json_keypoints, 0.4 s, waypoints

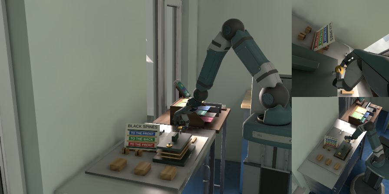R -41 -475 123, 2 0 -100, -27 -96 0, 12, tips 17 28 107, 18 65 108, 6 45 63. Base. Camera 1397 222 667, -82 -52 -22, -53 85 -2
{"arm": {"points": [-43.9, -474.9, 243.3, -37.1, -459.9, 123.3, -45.6, -490.3, 123.2], "thumb": [16.9, 28.0, 106.7], "index": [17.6, 64.5, 107.6], "middle": [6.3, 44.6, 63.2]}, "base": [0.0, 0.0, 0.000]}

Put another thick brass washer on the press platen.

{"arm": {"points": [-43.9, -474.4, 227.8, -38.6, -464.9, 107.8, -44.0, -484.2, 107.8], "thumb": [15.7, 33.9, 103.7], "index": [18.7, 57.6, 104.6], "middle": [6.3, 44.7, 63.2]}, "base": [0.2, 0.0, 0.000]}
